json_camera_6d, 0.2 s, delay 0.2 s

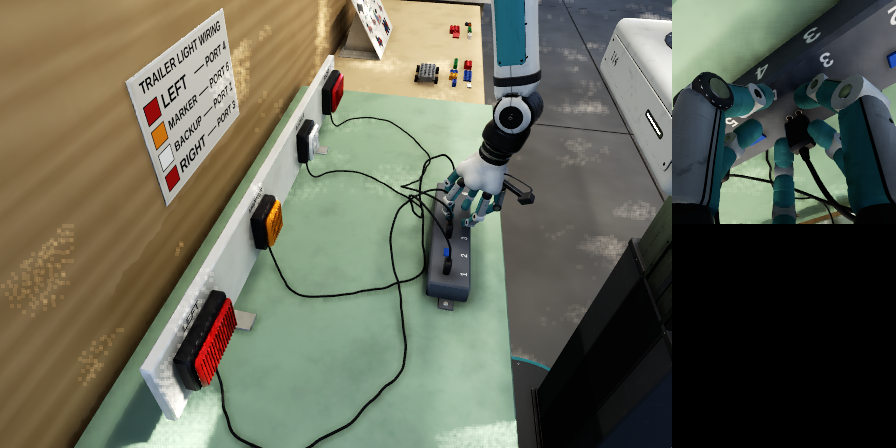R 274 -27 967, -20 69 69, -96 -29 2, 41, tips 0 -27 146, 25 -8 146, 17 24 147, -17 23 147, -26 -8 147. Base. Camera 705, 0 -74 -67
{"arm": {"position": [0.274, -0.027, 0.967], "rotation": [-0.215, 0.661, -0.719, -0.957, -0.291, 0.019], "gripper": 0.041, "thumb": [0.000, -0.027, 0.146], "index": [0.025, -0.008, 0.146], "middle": [0.017, 0.024, 0.147], "ring": [-0.017, 0.023, 0.147], "little": [-0.026, -0.008, 0.147]}, "base": [0.000, 0.000, 0.000]}

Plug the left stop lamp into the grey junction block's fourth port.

{"arm": {"position": [0.276, -0.024, 0.969], "rotation": [-0.215, 0.657, -0.722, -0.960, -0.277, 0.033], "gripper": 0.025, "thumb": [0.000, -0.027, 0.147], "index": [0.025, -0.009, 0.146], "middle": [-0.006, 0.015, 0.137], "ring": [0.007, 0.015, 0.137], "little": [-0.026, -0.009, 0.147]}, "base": [0.000, 0.000, 0.000]}
